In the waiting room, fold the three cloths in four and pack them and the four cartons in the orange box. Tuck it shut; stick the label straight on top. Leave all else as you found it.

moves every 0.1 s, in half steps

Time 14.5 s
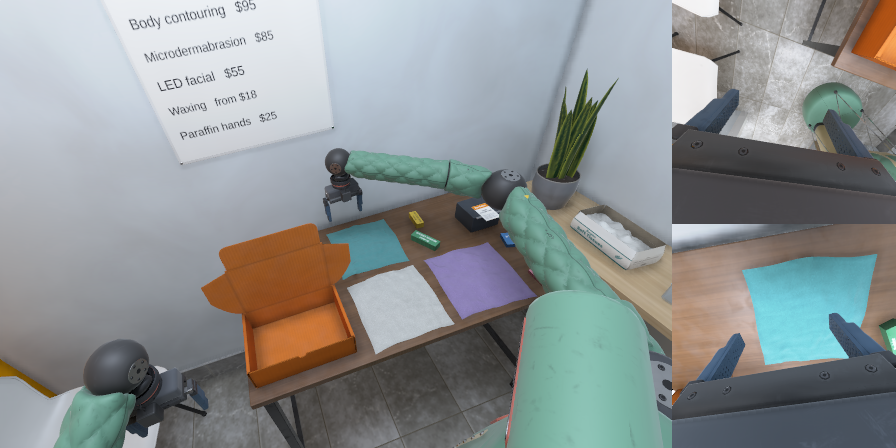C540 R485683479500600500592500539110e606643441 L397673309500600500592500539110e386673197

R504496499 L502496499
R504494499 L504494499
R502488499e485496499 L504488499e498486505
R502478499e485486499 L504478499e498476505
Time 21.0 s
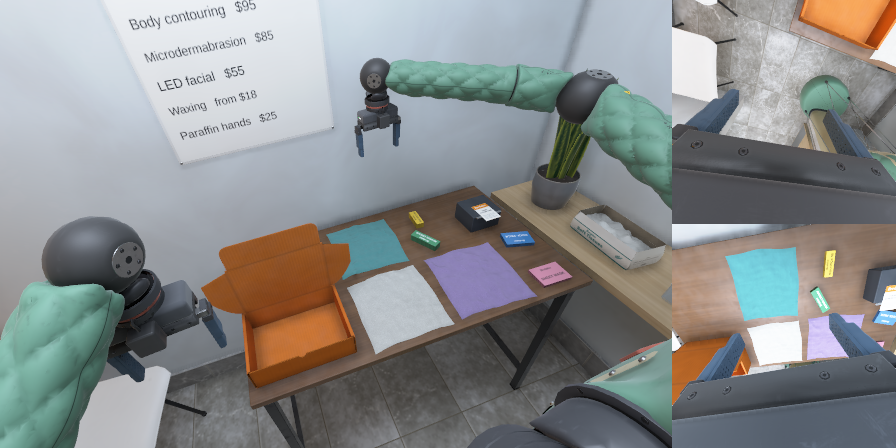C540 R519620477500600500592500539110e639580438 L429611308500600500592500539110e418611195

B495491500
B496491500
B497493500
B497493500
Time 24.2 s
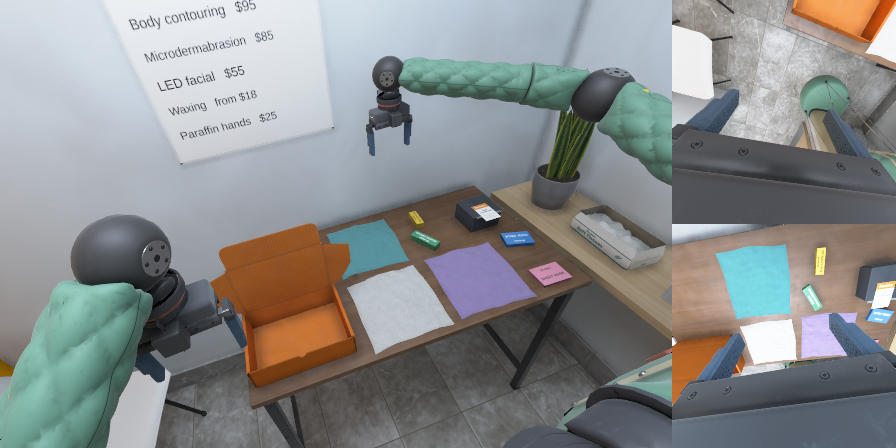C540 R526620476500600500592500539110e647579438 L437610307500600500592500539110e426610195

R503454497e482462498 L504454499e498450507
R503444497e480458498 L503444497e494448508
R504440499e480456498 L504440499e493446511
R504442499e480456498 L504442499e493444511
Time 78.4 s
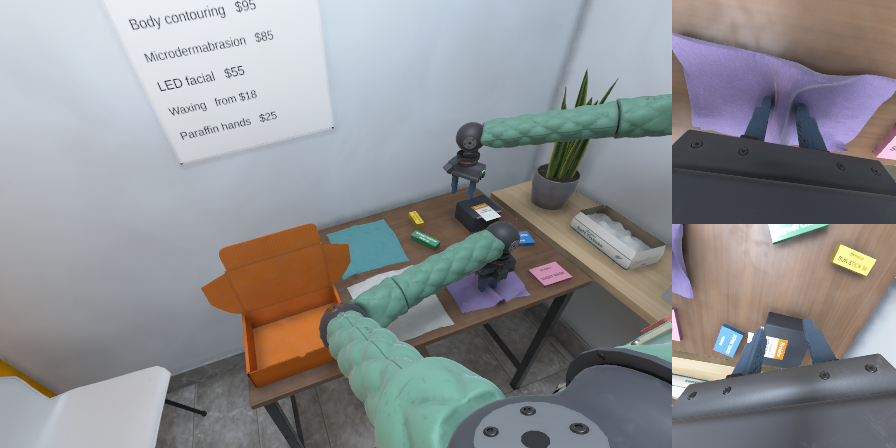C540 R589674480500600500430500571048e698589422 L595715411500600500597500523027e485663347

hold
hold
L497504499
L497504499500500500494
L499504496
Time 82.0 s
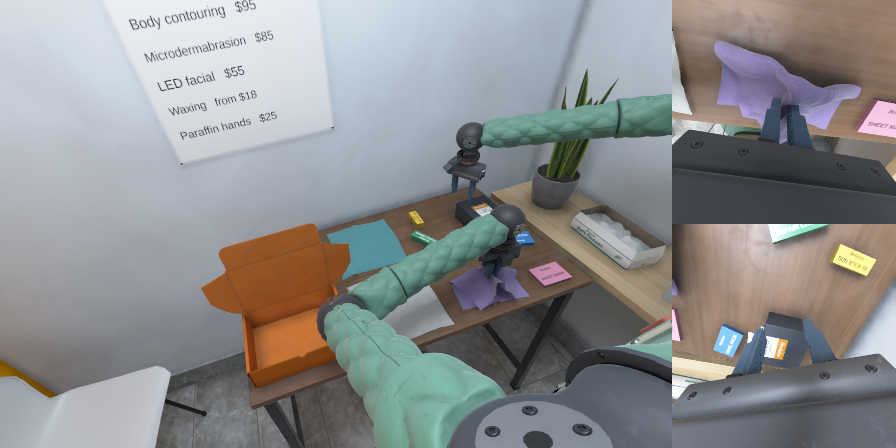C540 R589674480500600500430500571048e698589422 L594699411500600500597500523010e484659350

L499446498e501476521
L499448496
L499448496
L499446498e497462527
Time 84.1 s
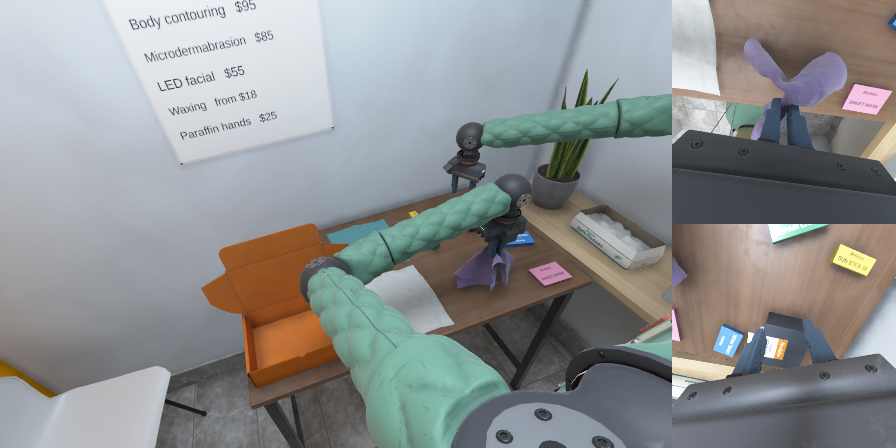C540 R589674480500600500430500571048e698589422 L591677410500600500597500523010e477639361

L446494485
L435492484500498500500
L433492483
L430494482500498500500
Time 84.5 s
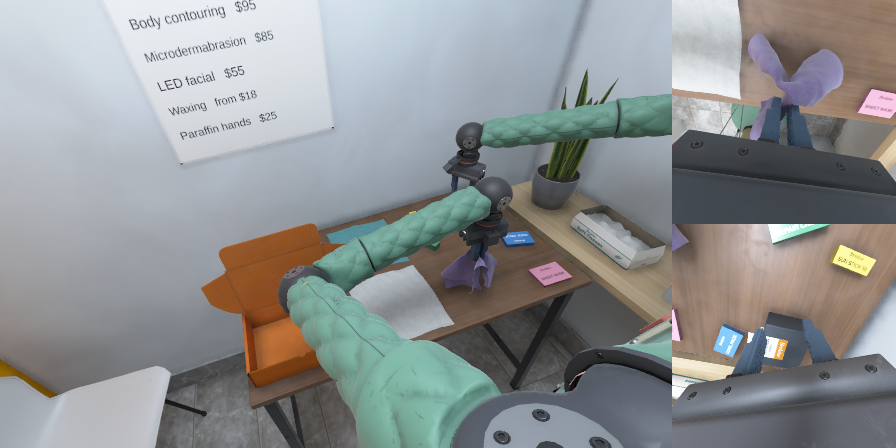C540 R589673480500600500430500571048e698589422 L578676408500600500597500523010e466638355

L430494482500498500500
L430494482e444490467
L430494482498498501500e446488466
L430494482e447490463
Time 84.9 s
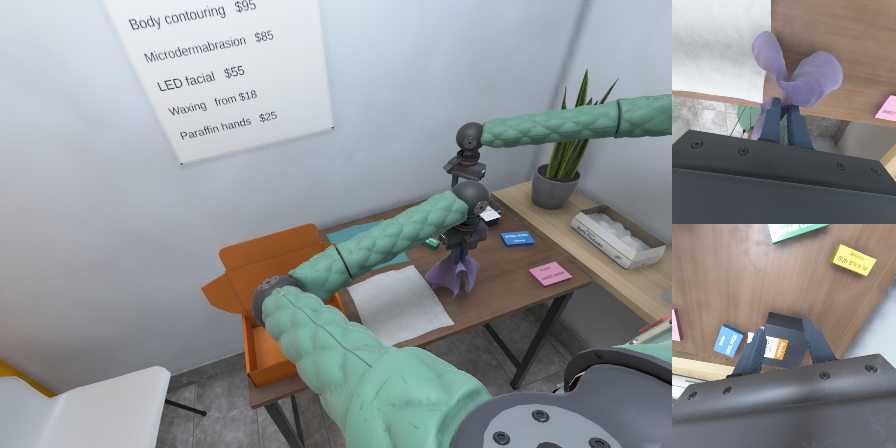C540 R589673480500600500430500571048e698589422 L563675405500600500597500525010e454637348

L428496481500498500500e448492459
L430496480500498500500e447492457
L430496480500498500500
L430496480500498500500
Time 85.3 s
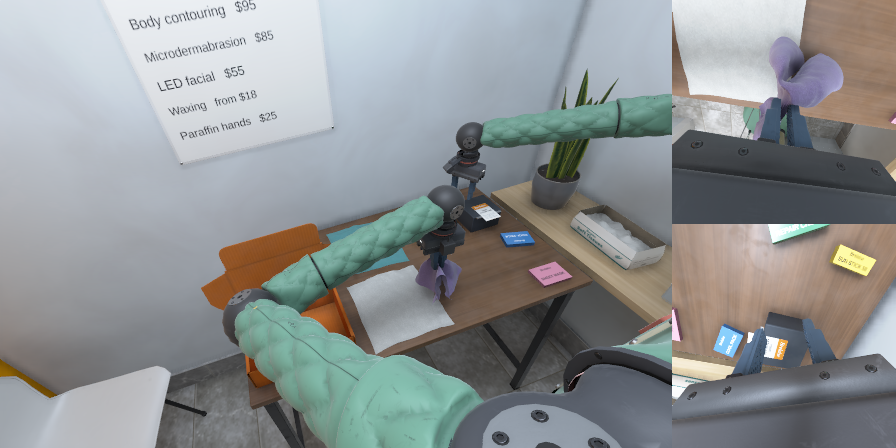C540 R589673480500600500430500571048e698589422 L548675401500600500597500526010e442635338

L432498481500498500500
L430498482
L430498480500498500500
L427498479
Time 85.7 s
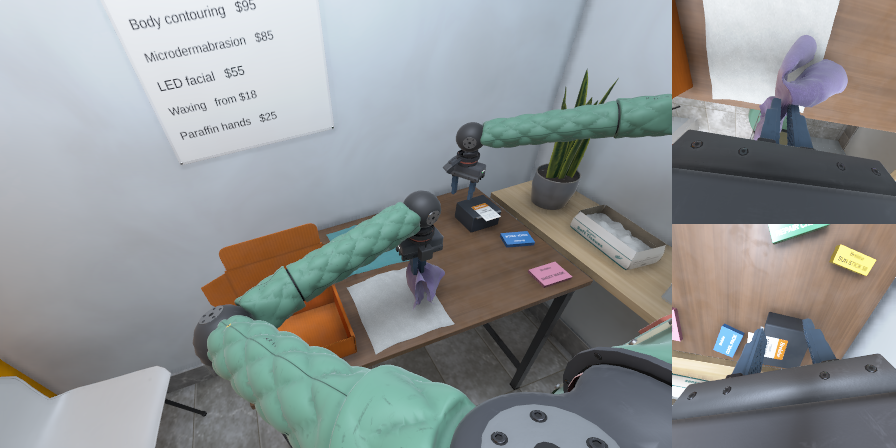C540 R589674480500600500430500571048e698589422 L534675398500600500596500528010e432633328

L430500480500498500500e458484453
L430500480e458482451
L431500479e462484452
L431502477500498500500e463488447
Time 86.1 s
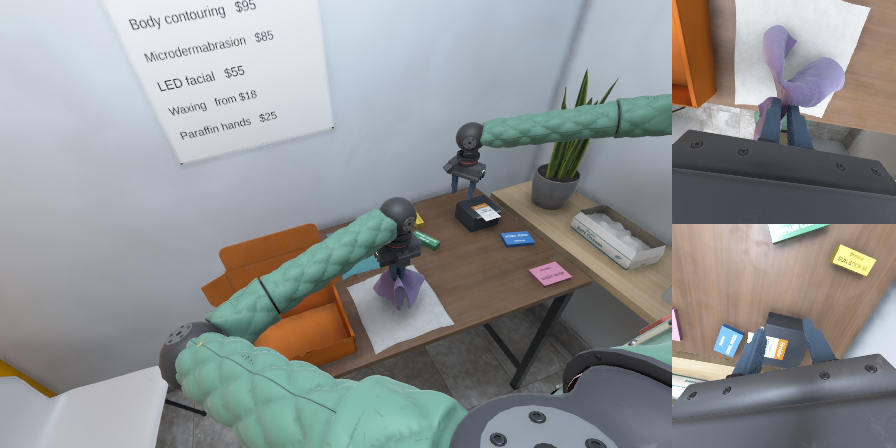C540 R589674480500600500430500571048e698589422 L520675394500600500596500528010e422629317

L429504478e465488447
L429504478e467486448
L429504478
L431504479500498500500
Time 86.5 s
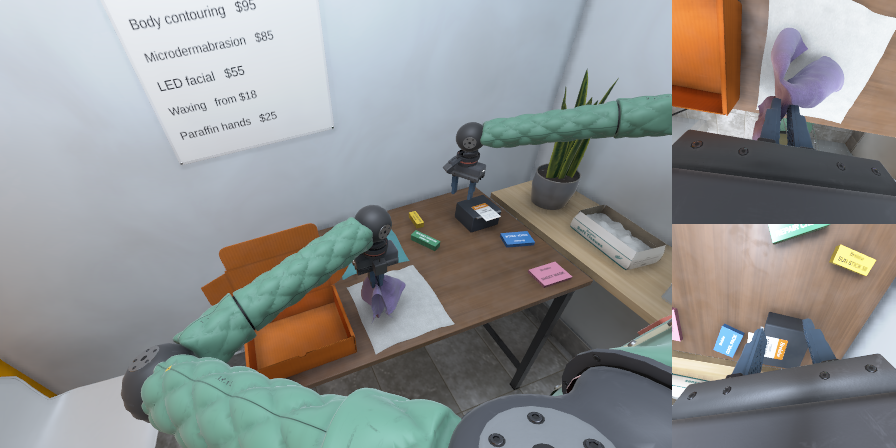C540 R589673480500600500430500571048e698589422 L505677390500600500596500529010e414626305

L431504479
L431506479501498497500
L432508481502500495500
L437510482505500490500
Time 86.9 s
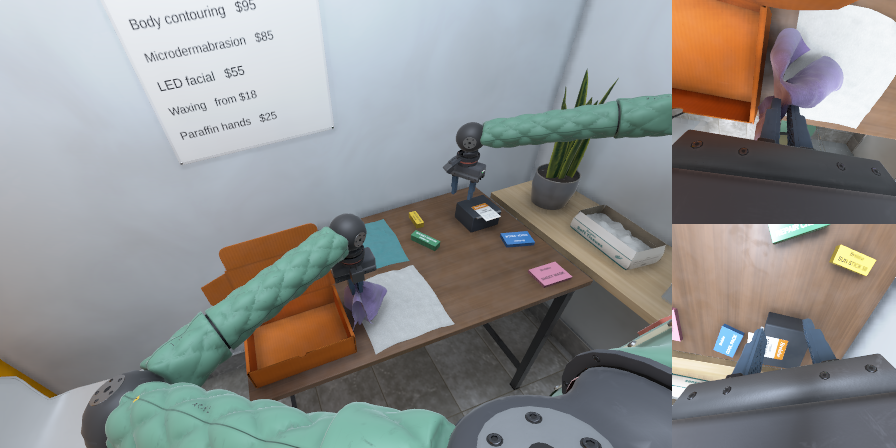C540 R589674480500600500430500571048e698589422 L491679387503600501595497530010e408623292

L435512482507500483500
L437516482507500478500e479486427
L438520481507500478500
L439520483509500476500
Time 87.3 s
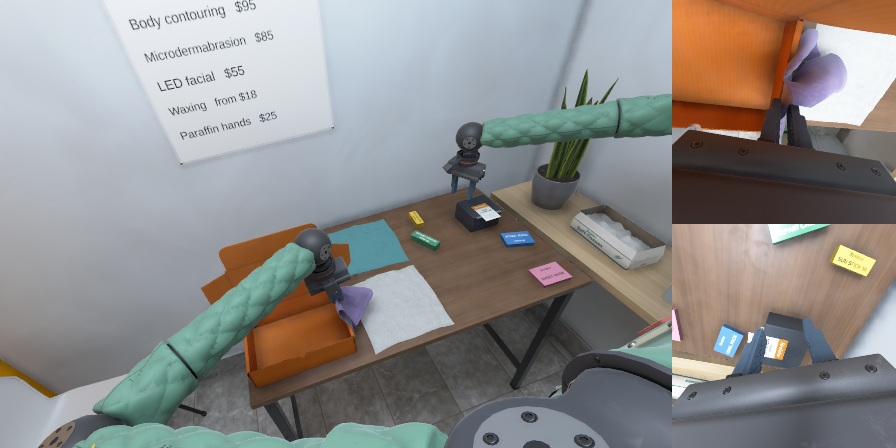C540 R589673480500600500430500571048e698589422 L478683384518598505594481529010e403620275

L444522484510500473500
L449522486509498476500
L452522485509498476500
L464520487506500481500
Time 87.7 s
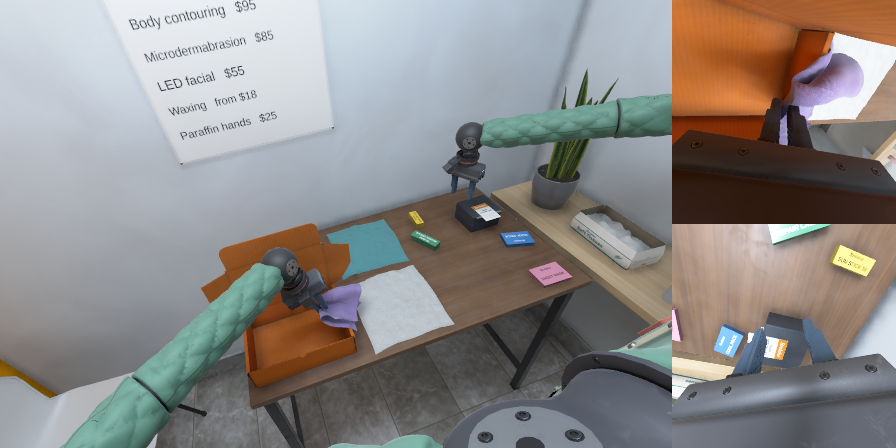C540 R589673480500600500430500571048e698589422 L467688381535593511589463529010e400618260

L476512491506500487500
L490506495
L497500497
L501498497500500500500
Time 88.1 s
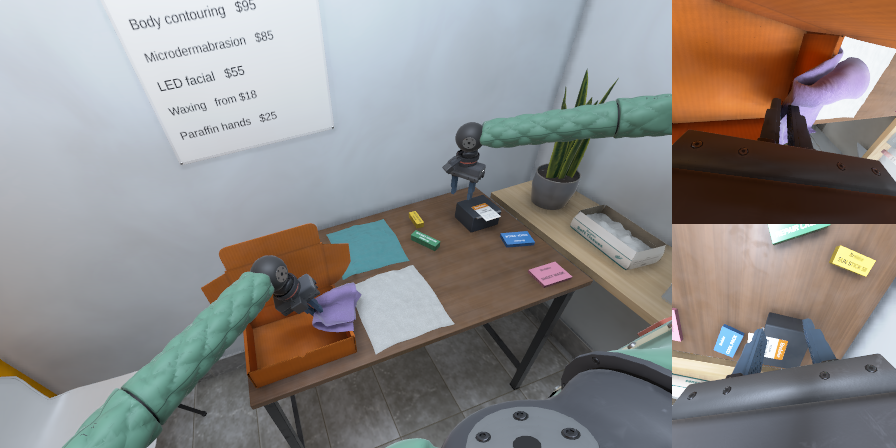C540 R589673480500600500430500571048e698589422 L465689381539591513587459528010e400618256

hold
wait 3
L499498498499500498500
L494500496501500496500
L487504494502500493500
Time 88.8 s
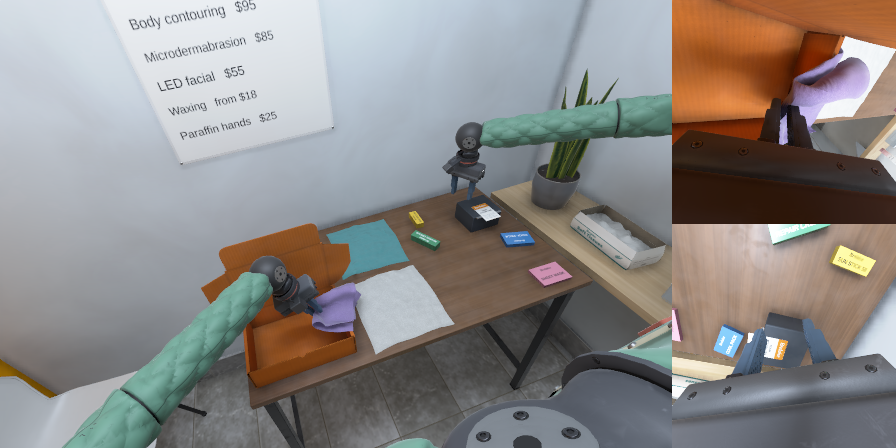C540 R589673480500600500430500571048e698589422 L464690380540591513586458528010e400618255

L480508492504500492500
L478508491503500490500
L478508493505500490500
L480512492504500488500
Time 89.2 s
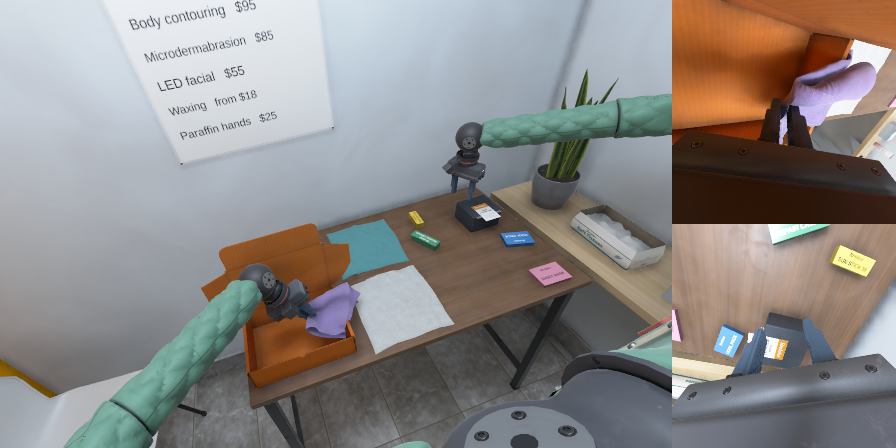C540 R589673480500600500430500571048e698589422 L460692379546588515583452527010e400617251

L480514492502500489500
L480514490501500491500
L478514491502500493500
L478514493502500495500
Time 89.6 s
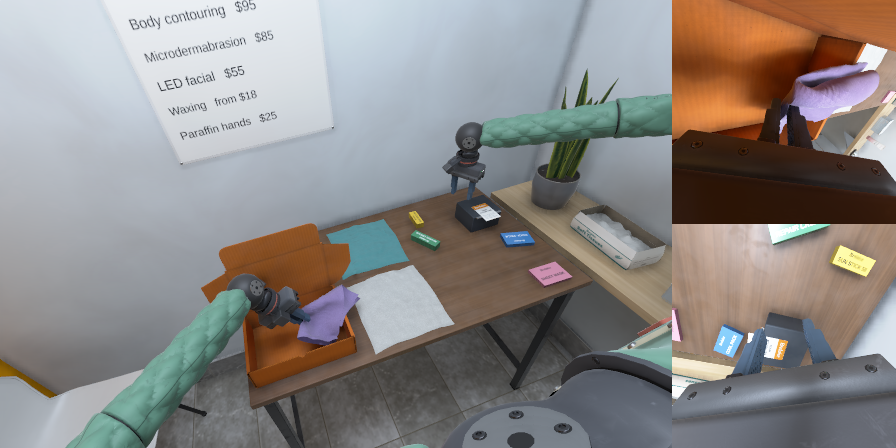C540 R589673480500600500430500571048e698589422 L455695378552584516580446526010e400618248

L478516493502500495500
L481518494502500495500
L483520493502500495500
L487520494e502508512
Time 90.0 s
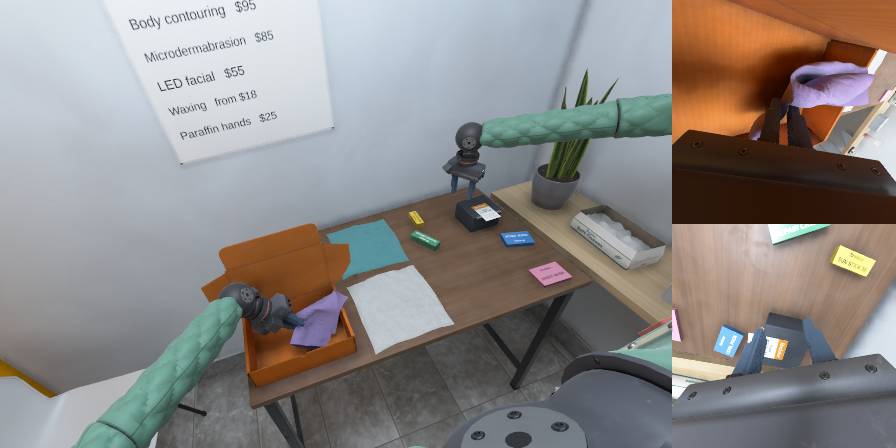C540 R589673480500600500430500571048e698589422 L450700377555581517577442525010e400619246

L490522495
L490524497
L495524498
L497526497
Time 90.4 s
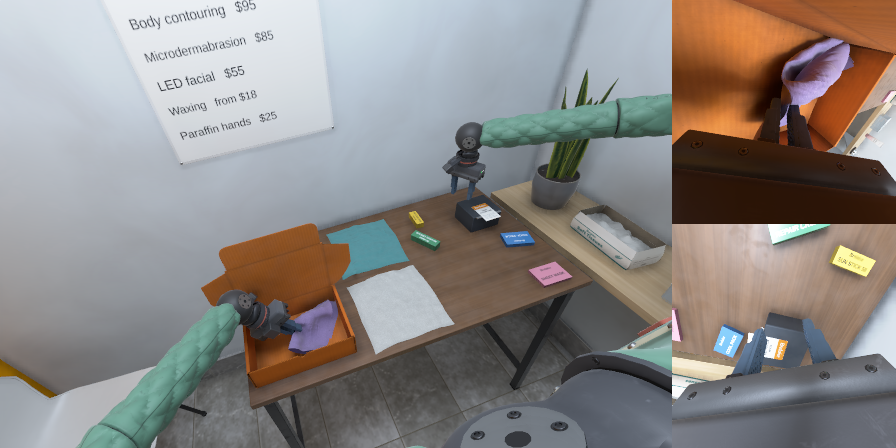C540 R589673480500600500430500571048e698589422 L448705376556581517577442525010e401620247

L497524497
L499520496501500502500
L499512498
hold
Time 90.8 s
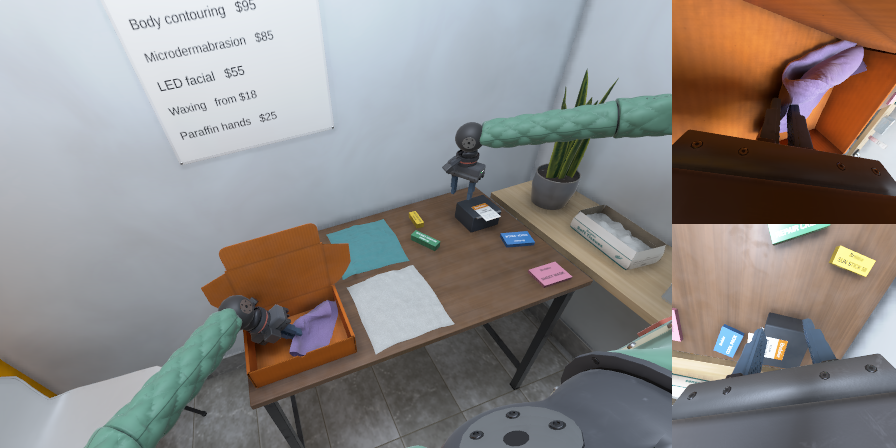C540 R589673480500600500430500571048e698589422 L447710376555582517578442525010e401622247

hold
hold
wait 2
L504496501
L506496500
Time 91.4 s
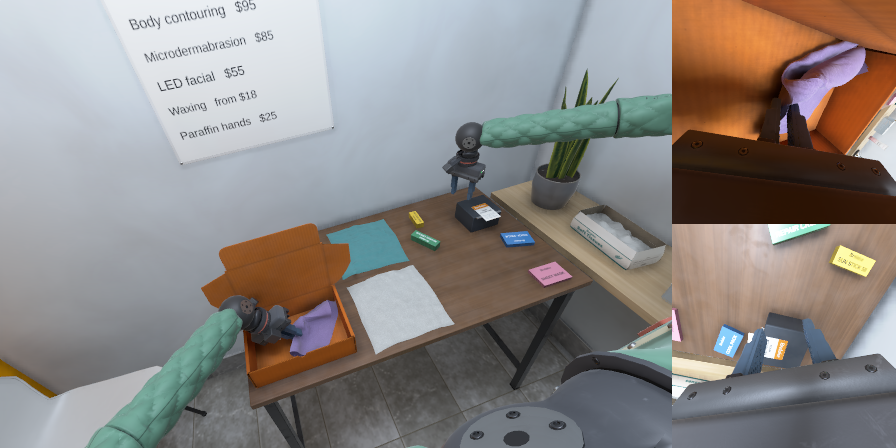C540 R589673480500600500430500571048e698589422 L447710376555582517578442525010e401622247

hold
hold
hold
L507486502498500505500
L511472502495500510500
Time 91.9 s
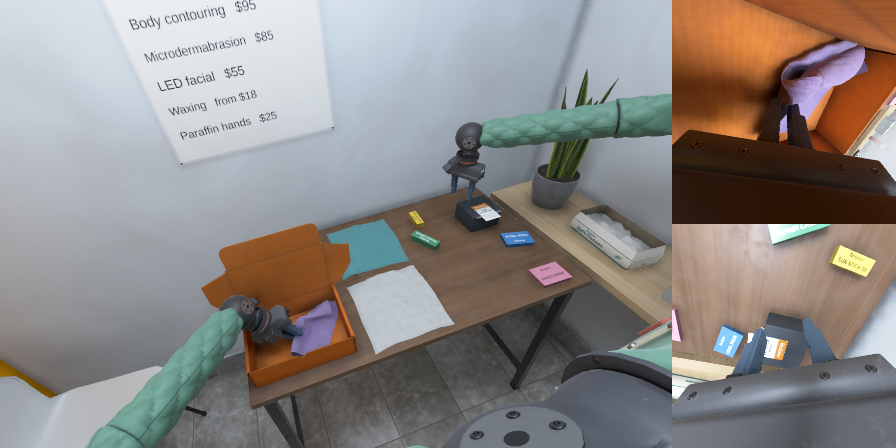C540 R589673480500600500430500571048e698589422 L448710376555582517578442525010e401622248

L518454504495500517500
L524444502493500523500
L527430503492500526500
L528422501491500529500
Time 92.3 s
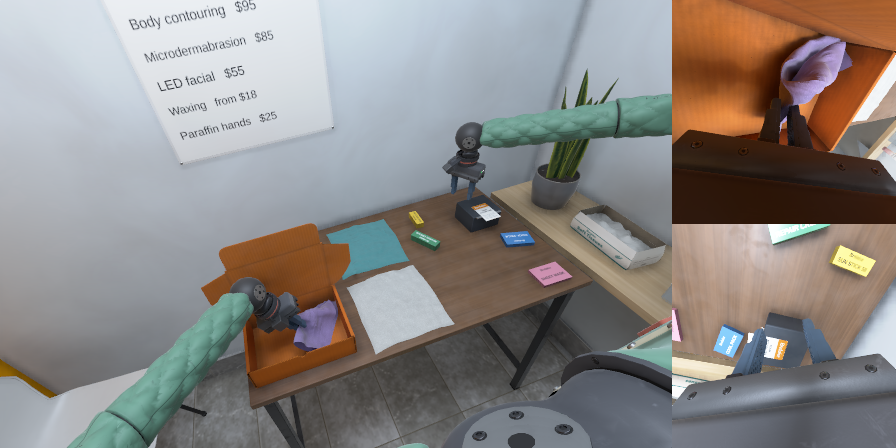C540 R589673480500600500430500571048e698589422 L452699377541590513586457528010e400617250

L525414498492500526500
L524406496493500522500
L522398490492500520500e492472532
L521390488492500520500e491466535
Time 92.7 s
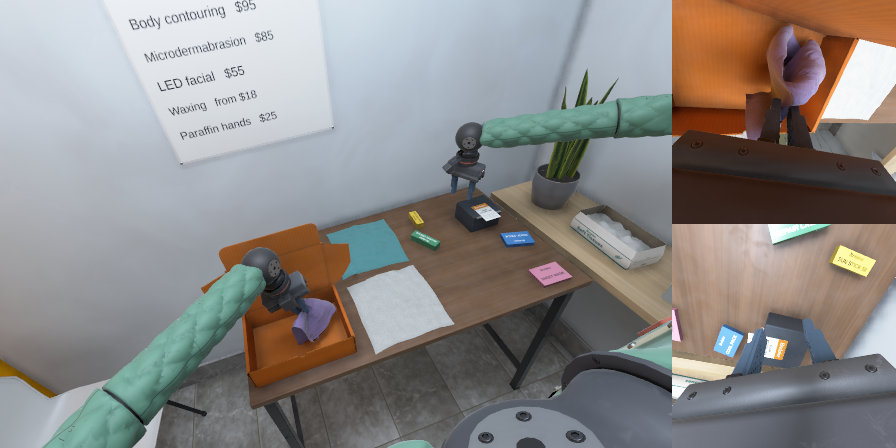C540 R589673480500600500430500571048e698589422 L457680376525596508592473530010e398611254

L523394486492500520500
L525404487494500519500
L530426488493500517500
L535450490493500515500
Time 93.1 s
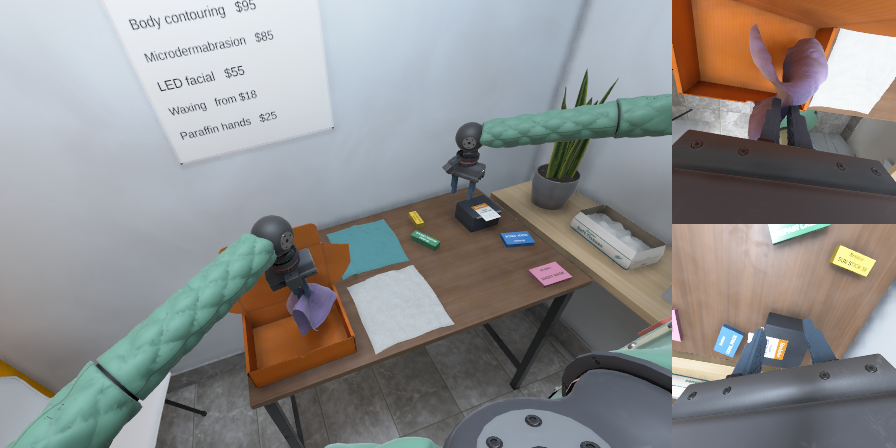C540 R589673480500600500430500571048e698589422 L461661373511599504594488531010e397605259

L551466495496500512500
L568476500496500508500
L586482504498500505500
L599484510498502505500
